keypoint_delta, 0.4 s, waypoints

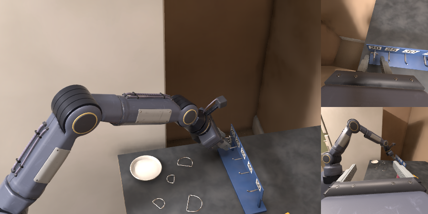R 46 979 512, -24 7 97, 97 -8 24, 110. L 161 1168 1033, 56 79 23, 29 6 -95, 33. Camera 1232, -1 70 71, 100 2 0

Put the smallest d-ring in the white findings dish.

R500500500 L513502503499501501499500501
